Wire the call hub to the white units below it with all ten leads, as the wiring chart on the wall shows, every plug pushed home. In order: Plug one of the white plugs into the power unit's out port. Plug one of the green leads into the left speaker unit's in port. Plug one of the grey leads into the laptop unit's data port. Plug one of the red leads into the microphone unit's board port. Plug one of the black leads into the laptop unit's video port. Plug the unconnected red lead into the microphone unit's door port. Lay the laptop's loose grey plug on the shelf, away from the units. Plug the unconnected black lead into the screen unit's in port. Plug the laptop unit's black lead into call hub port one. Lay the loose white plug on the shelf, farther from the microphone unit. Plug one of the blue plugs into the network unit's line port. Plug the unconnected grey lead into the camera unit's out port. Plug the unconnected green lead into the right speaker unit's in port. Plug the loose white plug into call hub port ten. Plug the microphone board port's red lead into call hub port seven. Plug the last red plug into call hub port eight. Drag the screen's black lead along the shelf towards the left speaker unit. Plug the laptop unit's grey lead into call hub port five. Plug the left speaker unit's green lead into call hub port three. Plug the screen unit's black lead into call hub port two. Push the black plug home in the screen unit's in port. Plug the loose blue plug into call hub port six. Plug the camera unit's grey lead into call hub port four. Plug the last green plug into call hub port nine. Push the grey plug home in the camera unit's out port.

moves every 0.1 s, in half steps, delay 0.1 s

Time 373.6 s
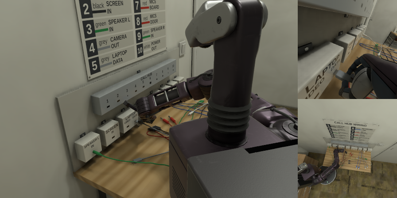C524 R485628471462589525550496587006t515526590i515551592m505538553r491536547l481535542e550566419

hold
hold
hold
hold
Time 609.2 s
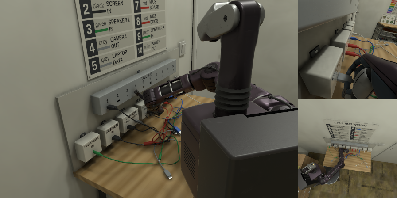C524 R496627492461586533568503574005t510527590i515551592m505538553r491536547l481535542e555565437

R495500498t501500500i500499500
R496500497t499497500i498502500
R498498496t499495501i497504500
Rt500492501i498507499m500499502r500500501l500500501
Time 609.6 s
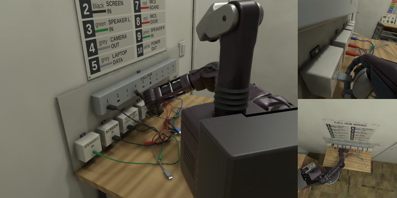C524 R495627492460586533567503574007t510526590i516552593m505538553r491536547l481535542e555565437

R505498496t502496500i498507499m500500505r501497503l501498504
R513492490t504498500i499504499m500500505r500499504l500499503
R525484482i500500499m500500505r500499503l500499503
R540472472t502500500i500499500m500500504r500501504
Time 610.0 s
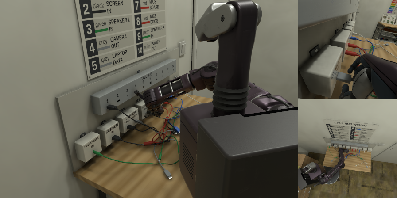C524 R496627491460586533567503574016t512520591i514560592m505537557r492534550l482534545e556564437

R553466466i500499500m500500504
R559462461l500500501
R557464462r500500502l500500501
R546470467l500500501e542456491
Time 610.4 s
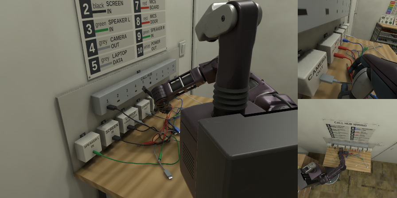C524 R506621485460585533567502574015t513520591i514559591m505537562r492535553l481534547e567556438

R533478476l501500501e525456488
R517488485r500499501l501500501e509470491
Rl501499502
hold
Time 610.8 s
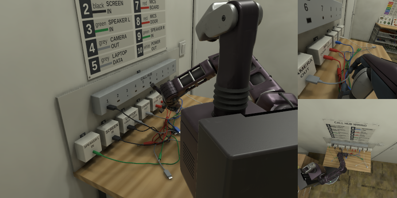C524 R514616480460585533567502574015t514520591i514559591m505537562r492535555l482534548e573549436

hold
hold
hold
R501498502
R503500512495498498500
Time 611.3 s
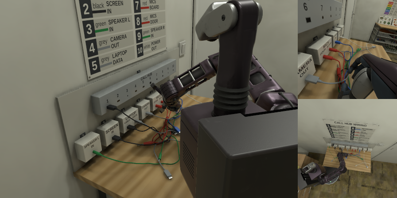C524 R514616480460586533567503574015t514520591i514559591m505537562r492534556l482533550e573548436

R510504526489494496500e518516505
R517506541484490494500e528526509
R529508552481486493500e536532510
R542508564480484494500e540536510
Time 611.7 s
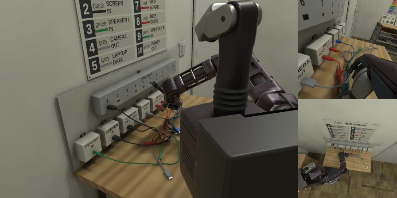C524 R516617485461589526565506576015t514520591i514559591m505537562r492534556l482533550e576551437

R554510572480480496500e546544509
R567510576483478497500e547544506
R580512575487478500500e548544504
R588512569491480500500e547540500
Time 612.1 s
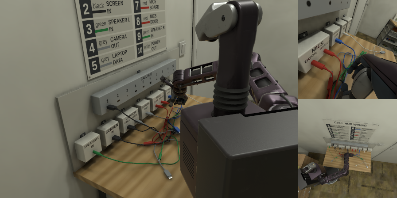C524 R526620498462592508555516582015t514520591i514559591m505537562r492534556l482533550e585559439

R588510560496482500500e541536498
R580510548500486500500
R566508535503490501500
R543504521502494499500
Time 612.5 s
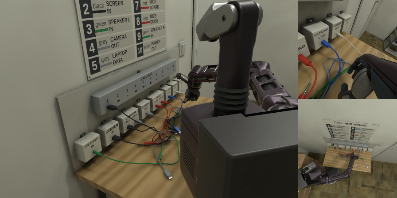C524 R544622511461592498544520588015t514520590i514559591m505537562r492534556l482533550e593567438

R520500508502496499500
hold
hold
R496504500t500498500i499502500
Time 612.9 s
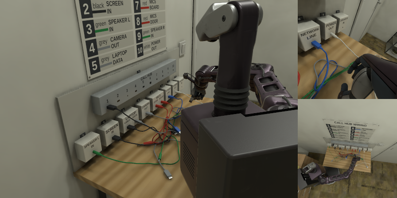C524 R550623514461592498541519589015t514520591i514559591m505537562r492534556l482533550e596568438

R494508501t499488502i498514503
R492510502t499484509i498521512
R492508502t500482513i500522513
R493508503t502484510i501513507
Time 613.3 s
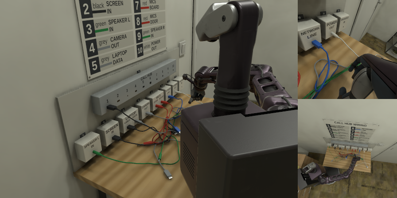C524 R549625514461592498541519589032t513510594i512572598m505537562r492534556l482533550e595569438

R493508503t501491504
R490510502t499496501
R492510502t499498500
R493510503t499499500
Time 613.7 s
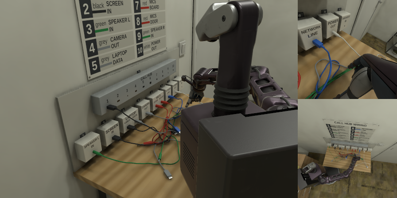C524 R548627515461592498541519589053t514495604i513583606m505537562r492534556l482533550e592571439

R493508503500502500500
R492508502
R492510502
R492510502
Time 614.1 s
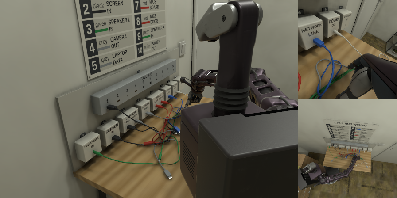C524 R547629516461592498542519589054t513494604i513583606m505537562r492534556l482533550e590572439

R493510503
R493508503
R492510502
R494518501
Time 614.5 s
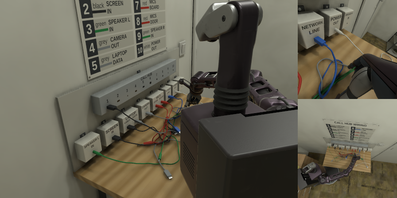C524 R545631517461592498542519589054t513494604i513583606m505537562r492534556l482533550e588574440

R496528500
R502528495
R507520488
R514510478
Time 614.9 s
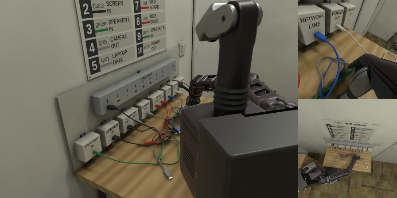C524 R545635518461592498542519589054t513494604i513583606m505537562r492534556l482533550e586577440

R520504473
R521500470
R520498468
R517498465
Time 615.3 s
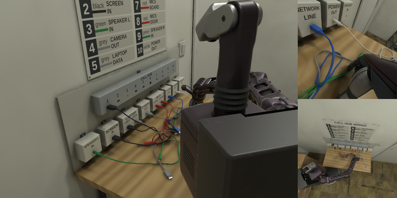C524 R548638513461592498542519589054t513494604i513583606m505537562r492534556l482533550e594576439

R517498465
R514498464
R512498465
R511498464
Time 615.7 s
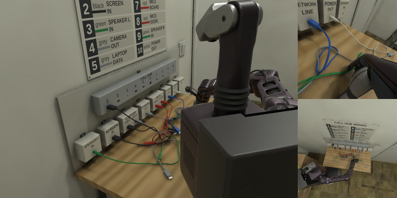C524 R552638507461592499542519589054t513494604i513583606m505537562r492534556l482533550e602573436

R511498464
R511498464
R510498464
R509500463
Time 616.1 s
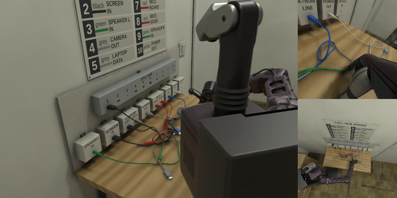C524 R555638500461592499542519589054t513494604i513583606m505537562r492534556l482533550e608572434

R510500464
R507498477
Ri499503499
hold
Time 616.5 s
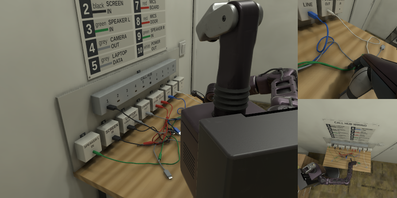C524 R557638494461592499542519589054t513494604i513583606m505537562r492534556l482533550e613571431

Ri499503499
hold
hold
hold
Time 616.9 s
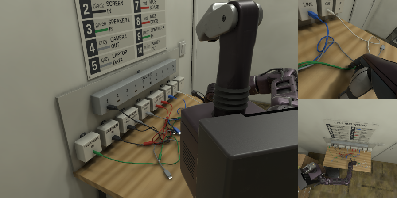C524 R557638494461592498542519589056t513494604i512586605m505537562r492534556l482533550e613571431

hold
R497496499i500499500
R492484506
R488466512
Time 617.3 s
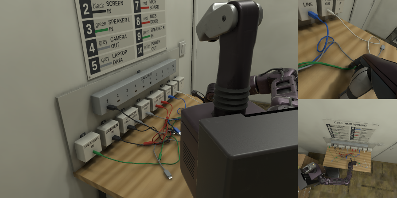C524 R557638494461592498542519589055t513494604i512586605m505537562r492534556l482533550e613571431

R494442512
R503428507502498499500
R512430501i500499501e511464490
R512446497
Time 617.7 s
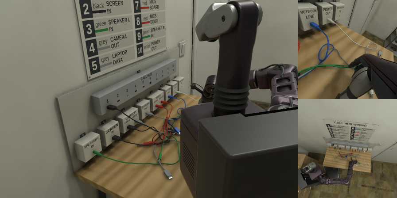C524 R556630496461592498542519589055t513494604i512586605m505537562r492534556l482533550e613567431

R507470497
hold
R497498499
hold
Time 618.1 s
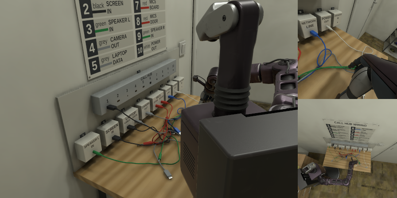C524 R558621496461592499541519589055t513494604i512585605m505537562r492534556l482533550e614563430

hold
hold
R498500496499500503500
R498500492496500506500
R498502487494502510500e516516492
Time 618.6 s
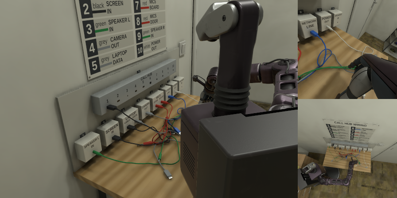C524 R557621496461592498541519589055t513494604i512585605m505537562r492534556l482533550e614563430

R497500484493502514500e519528493
R500500482492504520500e529534486
R504498480491504524500e533534482
R511494477491504527500e538538477
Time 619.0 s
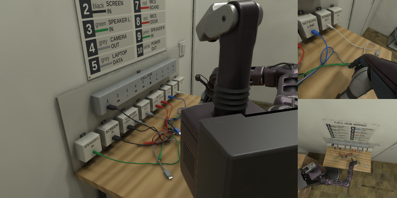C524 R557621493452588495540527587055t513494604i512585605m505537562r492534556l482533550e618568428

R519488475491506528500e545540470
R528480476491508528500
R539474475494508529500
R551466476497510530500
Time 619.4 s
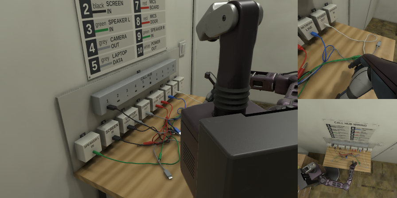C524 R560619490438578492538539584055t513494604i512585605m505537562r492534556l482533550e626575423

R565458474499512529500
R577450472501512526500
R587440468506512522500
R591430463508512516500
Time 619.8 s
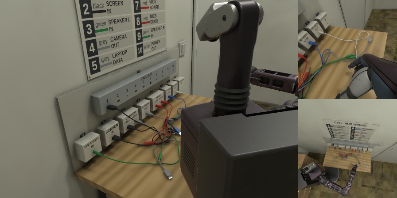C524 R573610484422562497535548580055t513494604i512585605m505537562r492534556l482533550e638575410

R591422459511512510500
R587414454515510504500
R577406448517506499500e533496420
R564398443517502494500e524498433
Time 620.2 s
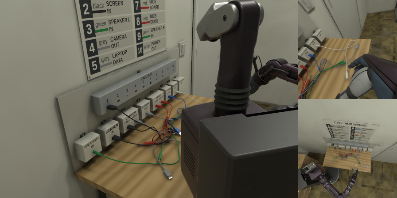C524 R591595477417555509538544581055t513494604i512585605m505537562r492534556l482533550e648573393

R546394443518498487500e517492448
R523394442518494482500e509488467
R499396443518490478500e502488490
R478404444517488474500e497488512
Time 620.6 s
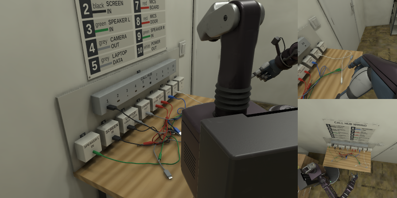C524 R602574465421560516541530586055t513494604i512585605m505537562r492534556l482533550e651572382

R458412449515484471500e490486536
R442422452512480470500
R429434454510476469500e485424510
R421444456507474468500e484406499
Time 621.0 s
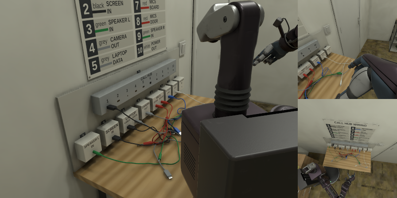C524 R596557455432571516536513592055t513494604i512585605m505537562r492534556l482533550e650568386

R417450451506474466500e475402503
R410444445507472463500e471392500
R418466453506476471500e472418502
R434488467501478479500e477452511
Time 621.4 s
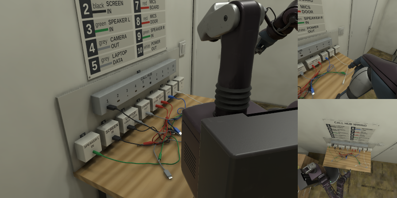C524 R583550448443582510523504597055t513494604i512585605m505537562r492534556l482533550e646551387

R449494476501480484500e479464512
R457498480500484487500e484474512
R465498483500488491500e487482510
R477498489500494496500
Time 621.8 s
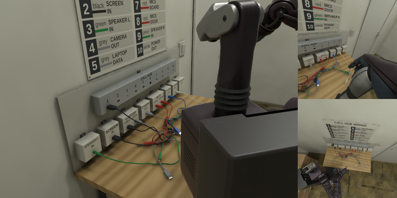C524 R571547441455589504509500600055t513494604i512585605m505537562r492534556l482533550e641542390

hold
hold
hold
hold
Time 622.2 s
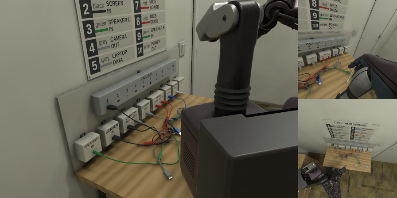C524 R568547439458591502505500600055t513494604i512585605m505537562r492534556l482533550e640540391

hold
R496500502
hold
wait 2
R496510506t500504499i500495498
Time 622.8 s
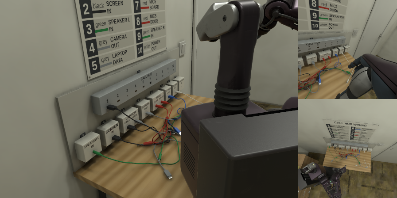C524 R568547439457590502505500600055t513494604i512585605m505537562r492534556l482533550e640540391

R497520517t500509495i500488490
R498534528t500512489i500488487
R498540532t500511487i501491489e505514506
R498538528t500510491i501490495
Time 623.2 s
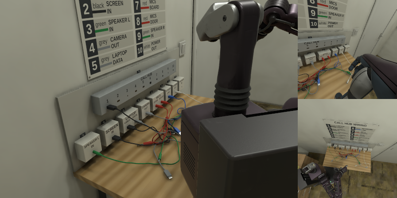C524 R568552443457590502505500600036t513506597i513571594m505537562r492534556l482533550e640542392

R497528521t501510495i501490498
R497516512t501510498i501495499
Rt501504500i501495500
Rt500501500
